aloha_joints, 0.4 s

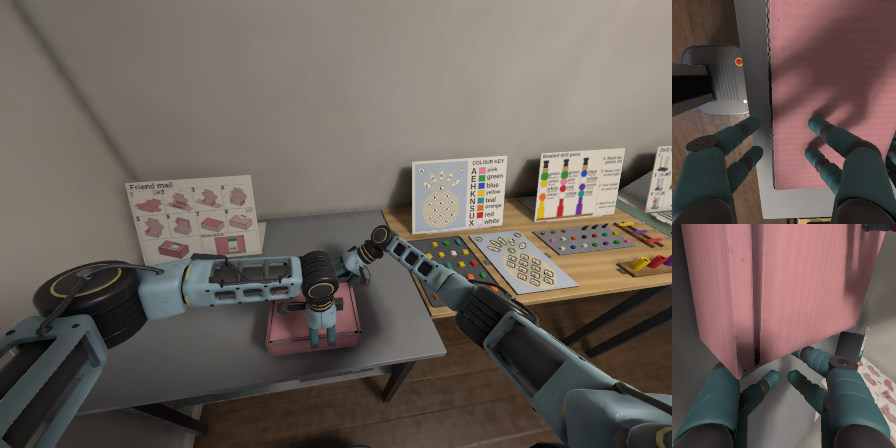R joints 48 20 -51 52 94 -70 -84, 559 -62 840, -3 72 -69, -3 69 72, 8, tips 19 -12 131, 19 12 132, -19 11 131, -19 -11 131. L joints 79 15 -99 98 76 -80 -96, 392 -17 885, 2 0 -100, 100 -4 2, 48, tips 19 33 131, 19 -32 131, -19 -31 131, -19 32 131. Torso joints 736. Base. Camera 138 -13 1445, 75 -11 -66, -15 -99 0
[1.374, 0.256, -1.733, 1.719, 1.328, -1.393, -1.679, 0.43, 0.019, 0.033, 0.131, 0.019, -0.032, 0.131, -0.019, -0.031, 0.131, -0.019, 0.032, 0.131, 0.842, 0.353, -0.894, 0.907, 1.636, -1.219, -1.461, 0.07, 0.019, -0.012, 0.131, 0.019, 0.012, 0.132, -0.019, 0.011, 0.131, -0.019, -0.011, 0.131, 0.736, 0.000, 0.000, 0.000]

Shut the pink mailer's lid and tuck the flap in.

[1.342, 0.237, -1.713, 1.625, 1.416, -1.408, -1.770, 0.41, 0.019, 0.031, 0.131, 0.019, -0.032, 0.131, -0.019, -0.032, 0.132, -0.019, 0.031, 0.131, 0.842, 0.353, -0.894, 0.906, 1.636, -1.219, -1.461, 0.06, 0.019, -0.012, 0.131, 0.019, 0.011, 0.131, -0.019, 0.011, 0.131, -0.019, -0.011, 0.131, 0.736, 0.000, 0.000, 0.000]
